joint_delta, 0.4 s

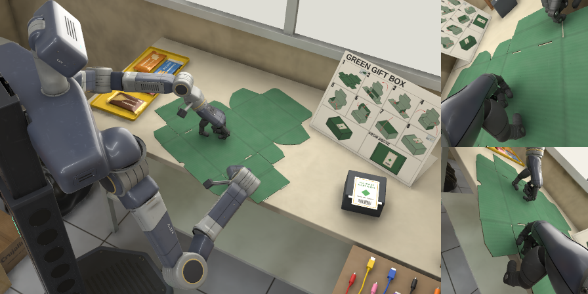R joints 75 45 -87 98 75 -64 -45, 453 -187 0, 6 10 -99, 52 85 12, 19, tips 17 23 106, 17 71 107, 6 43 74, -10 40 66, -22 39 59. L joints 33 56 -80 80 61 -56 -11, 545 47 -2, 0 0 -100, -62 78 0, 20, tips 17 -23 106, 17 -71 107, 6 -44 74, -10 -40 66, -21 -39 59. Torso joints 511. Base. Camera -228 -1014 1263, 43 56 -71, 81 -59 2

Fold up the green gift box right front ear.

R494495498486498506491499t500500500i500500500m500500500r500500500l500500500 L496488485474500527485499t500499500i500501501m500500500r500500500l500500500 B500500500
